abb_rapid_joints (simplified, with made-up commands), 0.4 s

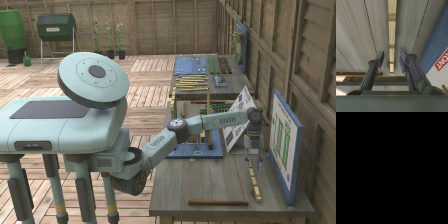R joints -65 98 86 60 70 98 -88, 763 306 77, 0 -25 -97, 100 0 0, 40. Torso joints 614. Base. Camera 480 -1097 962, -7 92 -39, 100 6 -4
MoveAbsJ [-64.7,98.2,86.3,59.8,70.0,98.2,-87.5], v10, fine, tool0;
g_MoveTo 40.3;
Set_torso [614.2];
Set_base [0.0,0.0,0.0];

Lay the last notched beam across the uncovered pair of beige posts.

MoveAbsJ [-65.3,96.3,87.3,61.3,71.1,96.0,-87.6], v80, fine, tool0;
Set_base [-0.1,0.2,0.0];
